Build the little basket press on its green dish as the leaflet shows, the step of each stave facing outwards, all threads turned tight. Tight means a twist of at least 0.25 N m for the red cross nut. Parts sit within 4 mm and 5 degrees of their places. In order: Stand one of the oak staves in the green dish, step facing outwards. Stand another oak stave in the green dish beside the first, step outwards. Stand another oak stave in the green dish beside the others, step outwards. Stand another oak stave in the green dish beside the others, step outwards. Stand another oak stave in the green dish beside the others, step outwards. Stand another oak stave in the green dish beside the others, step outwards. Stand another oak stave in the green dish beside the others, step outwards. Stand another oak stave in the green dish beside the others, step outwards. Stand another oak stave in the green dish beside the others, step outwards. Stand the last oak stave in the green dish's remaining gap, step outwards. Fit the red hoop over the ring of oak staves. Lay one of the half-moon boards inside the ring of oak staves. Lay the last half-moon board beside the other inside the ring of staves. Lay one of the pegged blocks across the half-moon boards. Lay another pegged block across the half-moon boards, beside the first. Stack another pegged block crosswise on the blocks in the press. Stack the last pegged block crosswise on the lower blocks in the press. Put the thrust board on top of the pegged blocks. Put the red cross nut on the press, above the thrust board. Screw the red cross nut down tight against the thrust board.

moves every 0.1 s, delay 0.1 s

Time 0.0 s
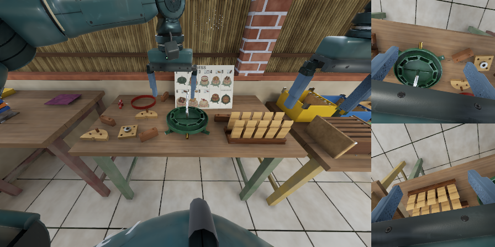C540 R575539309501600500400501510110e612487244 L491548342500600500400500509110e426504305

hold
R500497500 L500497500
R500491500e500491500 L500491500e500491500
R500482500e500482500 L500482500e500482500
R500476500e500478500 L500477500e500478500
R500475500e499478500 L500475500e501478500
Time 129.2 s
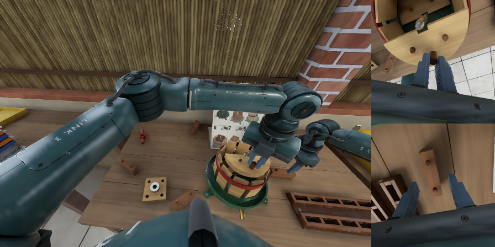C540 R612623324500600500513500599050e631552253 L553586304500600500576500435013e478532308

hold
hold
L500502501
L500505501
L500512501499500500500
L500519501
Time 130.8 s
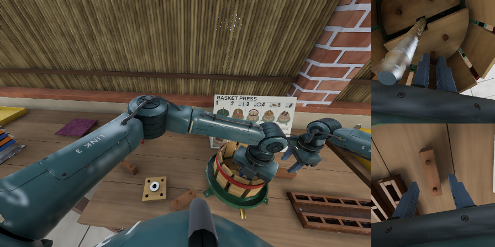C540 R612622324500600500513500599050e631551253 L553613304500600500576500435013e479545308

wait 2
L500501501
L500502501500499500500
L500504501
L500505500
L500505500
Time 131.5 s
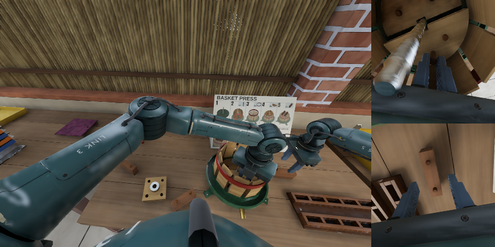C540 R612622324500600500513500599050e631551253 L553614304500600500577500436013e480546308

L500505500
L500505500
L500505500
L500505500
L500505500
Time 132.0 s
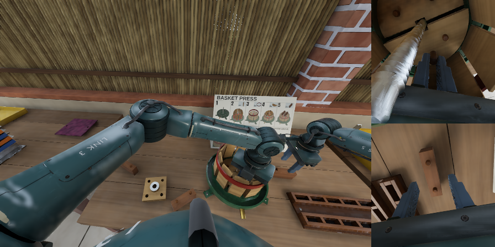C540 R612622324500600500513500599050e631551253 L553617304500600500577500436013e480548308

L500505500
L500505500
L500504500
hold
hold
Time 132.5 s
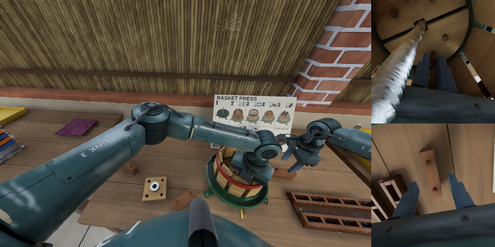C540 R612622324500600500513500599050e631551253 L553620304500600500577500436013e480549308

hold
L499500500500500500513
hold
L500500500
hold
R501502499500501500500 L500497500
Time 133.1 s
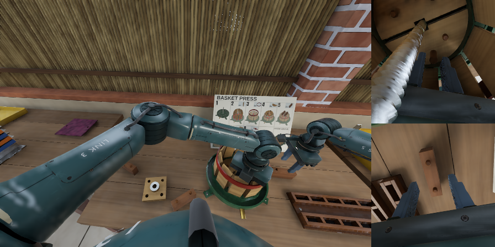C540 R612622324500600500513500599050e631551253 L553620304500600500577500436026e480549308

R503505497 L500491500
R509511496499501500500 L500479500
R516518496 L500466500
R518522497500500500500e500504498 L500459500500500500524e498476502
R517523497 L499456500e499473501
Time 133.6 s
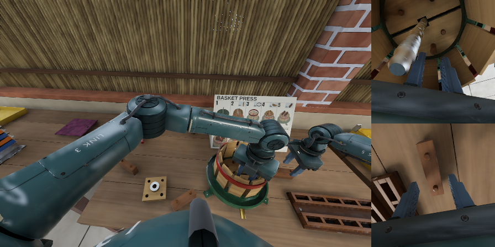C540 R618629322500600500514500599050e632553252 L553606304500600500577499436031e479542309

R513520498 L493462502500497501500
R508513499 L482473504500493501500
R503506500500500500460 L468486507500487500500
R500503500500500500460 L452495512500480500500
R500501500500500500460 L441499514500476500500e440496515
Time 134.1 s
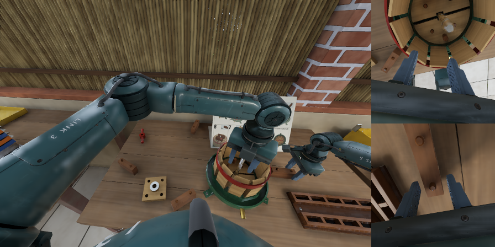C540 R622636321500600500514500599035e631554252 L539593308500600500588500452050e465534314

R500500500500500499465 L435500515500474500500e435494510
L433501515499473500500e433496504
L432501516499473501500e433497497
L432501516500472501500
L433501515500472501500
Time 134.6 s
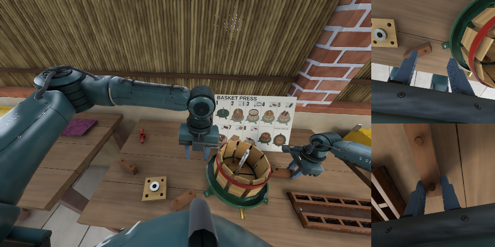C540 R622635321500600500514500599025e631554252 L503592316501600500600499501050e428531314

R500497500 L433505516499472501500
R500491500 L433513516499473501500e441506475
R495479493500496500500 L432522516500473501500e444509470
R487466482500490501500 L433529516500473501500e449515467
R476455470500482501500 L433535515500472500500e455516464
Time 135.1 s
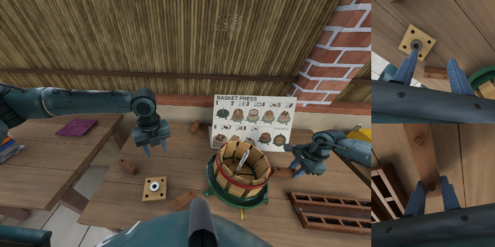C540 R620627317500600500507500600025e633551247 L466602324500600500586500551050e396537299

R463448459500473500500 L433538516500472500500
R454446457500466500500 L437536515500474501500
R451444465499462500500 L442533513500477501500
R450447478498461500500 L454526511501482501500
R449451493498460501500 L470518508501488500500
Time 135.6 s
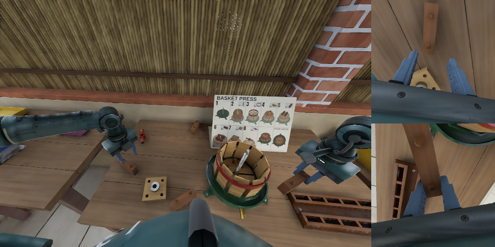C540 R596599299501600500447500585025e636544236 L433620332500600500554500584050e381544283

R450460511499460501500 L484509505500493500500
R450473527500460500500 L494503502
R453487539500462500500
R459499548500466500500e471500562
R467506545500473500500 Le501496502
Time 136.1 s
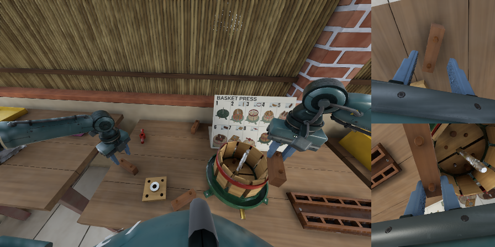C540 R570586315501600499404502528025e626544267 L429623333500600500549500587050e379545281

R479506533500482500500
R489504519501490501500
R496502508
hold
hold
